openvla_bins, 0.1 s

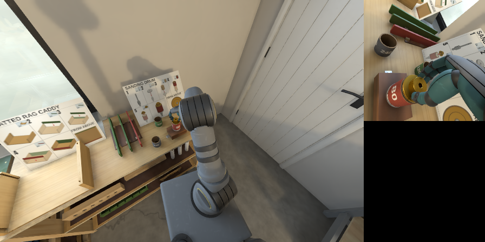R -39 -12 770, 1 64 77, -97 -17 15, 25, tips 11 19 104, 20 57 105, 5 57 105. Base. Camera 727, 0 -64 -77

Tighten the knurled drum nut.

129 128 128 127 155 158 33 128 128 128 128 128 128 128 128 128 128 128 128
